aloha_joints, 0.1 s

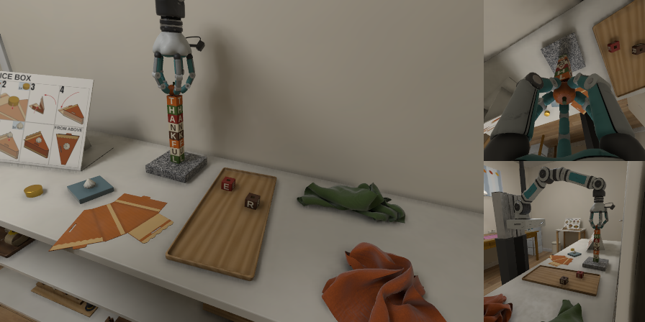R joints 7 46 65 0 68 167, 729 -86 275, 0 0 -100, -100 -9 0, 31, tips 0 -23 146, 22 -7 147, 14 19 147, -15 20 147, -23 -7 146. Torso joints 719. Base. Camera 34 -447 431, 87 17 -45, 23 -97 7
[0.130, 0.811, 1.137, 0.001, 1.194, 2.920, 0.20, 0.000, -0.023, 0.146, 0.022, -0.007, 0.147, 0.014, 0.019, 0.147, -0.015, 0.020, 0.147, -0.023, -0.007, 0.146, 0.719, 0.000, 0.000, 0.000]

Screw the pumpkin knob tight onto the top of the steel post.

[0.129, 0.802, 1.154, 0.002, 1.180, 2.946, 0.11, 0.000, -0.023, 0.145, 0.022, -0.007, 0.146, 0.014, 0.018, 0.147, -0.015, 0.019, 0.147, -0.022, -0.007, 0.146, 0.719, 0.000, 0.000, 0.000]
